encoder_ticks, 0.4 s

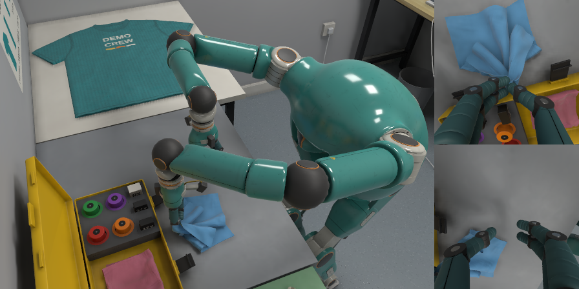R joints 123 66 -73 118 -78 91 71, 447 -118 853, 1 0 -100, -99 -16 -1, 34, tips 0 -26 145, 12 25 147, -12 25 147. L joints 139 38 -98 69 -66 82 120, 597 14 848, 0 0 -100, 44 90 0, 0, tips 0 9 146, 12 -2 146, -12 -4 148. Torso joints 309. Base. Camera 789 584 1689, -35 -63 -70, -88 48 0
3451,2798,1218,3395,1163,3082,2860,34,0,-26,145,12,25,147,-12,25,147,3625,2476,929,2829,1297,2980,3413,0,0,9,146,12,-2,146,-12,-4,148,309,0,0,2048

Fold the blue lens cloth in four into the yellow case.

3451,2798,1218,3395,1163,3082,2860,34,0,-26,145,12,25,147,-12,25,147,3627,2462,931,2792,1301,2993,3403,0,0,-12,135,12,10,139,-12,14,139,309,0,0,2048
